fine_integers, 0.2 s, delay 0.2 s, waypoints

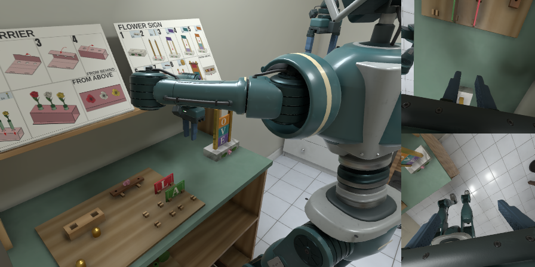R 355 -219 465, 0 0 -100, 0 -100 0, 110. L 460 269 178, 0 0 -100, 94 35 0, 28. Base. Camera -320 621 639, 79 -40 -47, -45 -89 1
35464,-21902,46469,-31406,1,4,11000,46043,26879,17801,-17906,-25778,-5,2785,0,0,0

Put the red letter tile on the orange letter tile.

35464,-21888,46529,-31413,-6,0,11000,42562,34875,12193,-18017,-25725,-62,2785,-65,16,5
